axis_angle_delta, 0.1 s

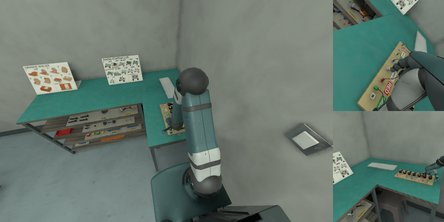R 483 11 69, 0 -3 -100, 100 3 0, 72, tips 16 -13 123, 15 106 123, 6 44 74. Base. Head -14 49. Camera 16 154 836, 64 -16 -75, -25 -97 0

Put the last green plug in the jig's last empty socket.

position: 0.1 0.0 0.0; rotation: 0.43 -0.11 -0.90 1.1; gripper: 4.9; thumb: -0.1 1.7 0.1; index: 0.0 -1.9 0.2; middle: 0.0 0.0 0.0
base: 0.0 0.0 0.0
